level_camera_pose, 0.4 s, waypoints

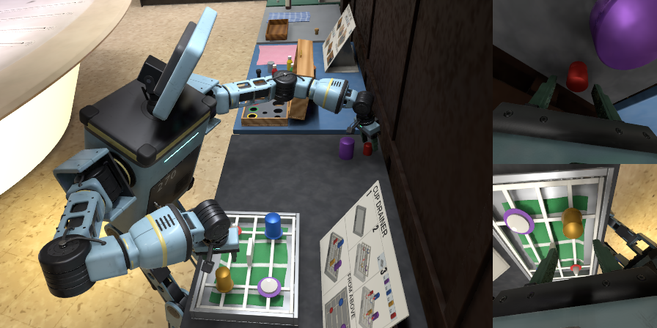R -132 849 712, -2 97 26, -100 0 -5, 61. L 437 949 1354, 24 97 9, -35 0 93, 62. Base. Camera 999, -4 60 80, 100 7 0
R467712428498597526400500495061 L609737588524597509465500593062 B500500500

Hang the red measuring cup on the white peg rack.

L609744588525597509464500593062
